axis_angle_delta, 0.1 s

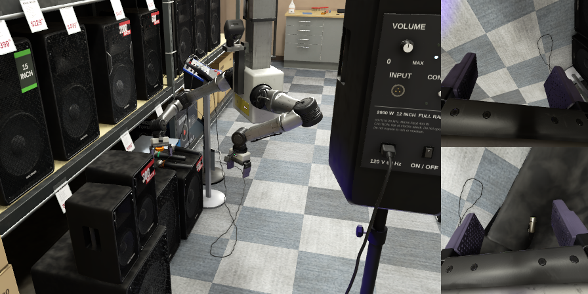R 539 -105 749, 2 38 -92, 100 7 5, 94. L 279 423 869, 6 -3 -100, 39 -92 5, 94. Base. Camera 948 2049 1806, -31 -85 -42, -94 34 0

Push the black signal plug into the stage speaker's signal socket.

right position: 0.6 -4.1 -2.8; rotation: 0.49 0.17 -0.86 8.8
left position: 0.0 0.0 0.0
base: 0.0 0.0 0.0
